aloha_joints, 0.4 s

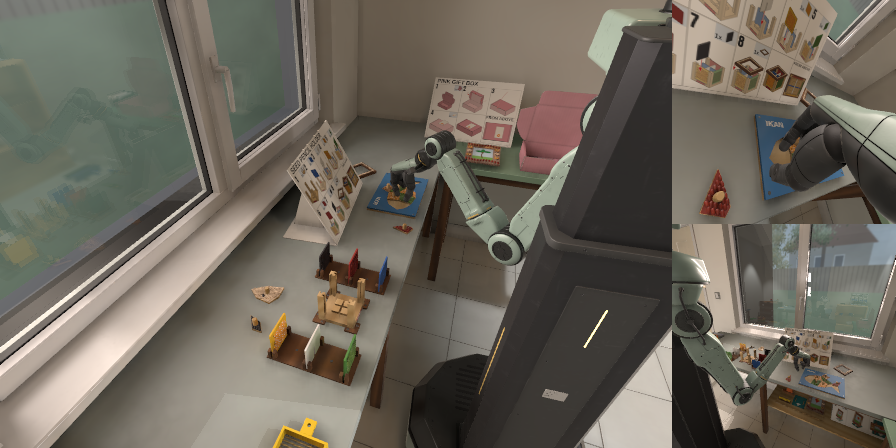R joints -55 12 120 -6 -95 2, 383 430 97, 4 -2 -100, 65 76 1, 12, tips 20 34 149, 20 78 151, 8 52 89, -13 48 80. Torso joints 553. Base. Camera -742 339 779, 78 23 -59, 27 -96 -2
[-0.963, 0.208, 2.093, -0.096, -1.651, 0.042, 0.10, 0.020, 0.034, 0.149, 0.020, 0.078, 0.151, 0.008, 0.052, 0.089, -0.013, 0.048, 0.080, 0.553, 0.000, 0.000, 0.000]

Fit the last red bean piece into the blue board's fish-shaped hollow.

[-0.866, 0.164, 2.128, 0.256, -1.693, -0.325, 0.10, 0.020, 0.034, 0.149, 0.020, 0.078, 0.150, 0.008, 0.052, 0.089, -0.013, 0.048, 0.080, 0.553, 0.000, 0.000, 0.000]
